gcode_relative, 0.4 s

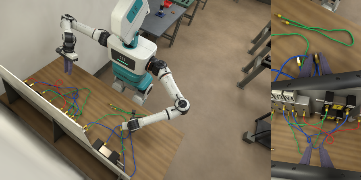R 400 -300 240, 36 0 -93, 0 -100 0, 26. L 394 262 20, -24 -21 -95, -65 76 0, 25. Base. Camera 767 444 1095, -51 -25 -82, -56 83 9

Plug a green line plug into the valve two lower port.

T2 G91 G1 X5.6 Y5.3 Z0.1 A0.0 B0.0 C0.0 S25.4
